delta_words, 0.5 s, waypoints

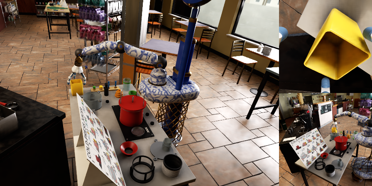R -471 762 1453, -19 98 -1, 43 7 -90, 129, tips 0 -73 147, 63 36 146, -63 36 146. Base. Camera 878, 4 50 87, 100 -9 0

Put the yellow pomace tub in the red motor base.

R down 6 tipaway 0 close 11t500505500i495497500m505497500 B500500500
